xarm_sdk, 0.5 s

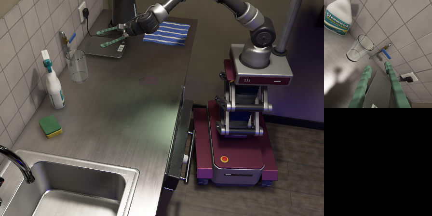R 194 -789 1093, -21 -85 -48, -53 -31 79, 42. Camera 1503 -501 1940, -71 0 -70, -2 100 2
arm.set_servo_cartesian([193.9, -789.3, 1092.6, 121.1, -22.6, -26.7])
arm.set_gripper_position(371)

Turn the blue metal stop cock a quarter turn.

arm.set_servo_cartesian([172.7, -873.5, 1072.8, 97.4, -2.6, -10.5])
